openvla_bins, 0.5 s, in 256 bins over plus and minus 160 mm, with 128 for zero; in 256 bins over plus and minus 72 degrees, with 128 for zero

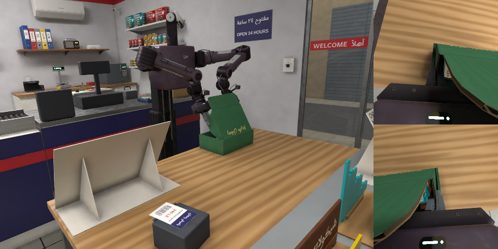R 121 -6 1332, 38 91 -17, -77 22 -60, 2. L 301 -56 1483, 38 91 -16, -73 19 -65, 2. Base. Camera 493, -5 -97 -25

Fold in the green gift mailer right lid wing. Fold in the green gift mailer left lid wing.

122 142 139 113 131 117 0 123 142 139 113 132 117 0 128 128 128
